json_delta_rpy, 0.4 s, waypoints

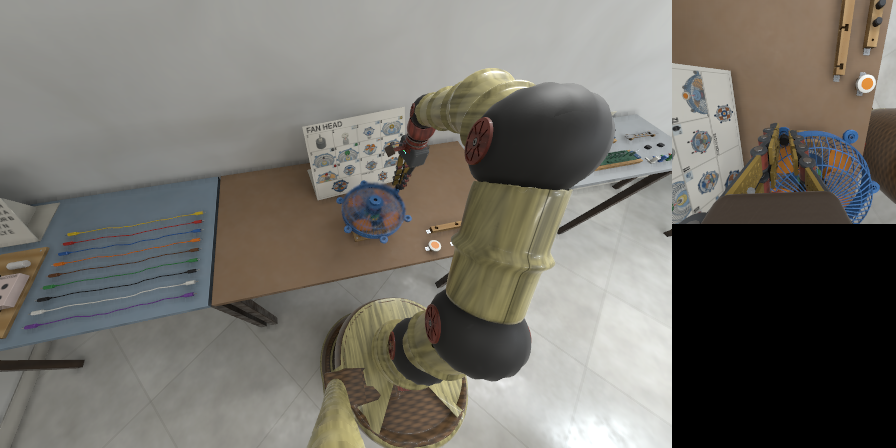R 554 -136 166, 0 0 -100, -99 -15 0, 15. Base. Camera 44 180 792, 51 -8 -86, -15 -99 0

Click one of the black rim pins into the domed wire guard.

{"arm": {"position": {"x": 0.4, "y": 0.3, "z": -10.1}, "rotation": {"roll": 0.0, "pitch": 0.2, "yaw": -0.1}, "grip": 0.00}, "base": {"forward": 0.5, "left": 0.6, "turn_left": 0.0}}
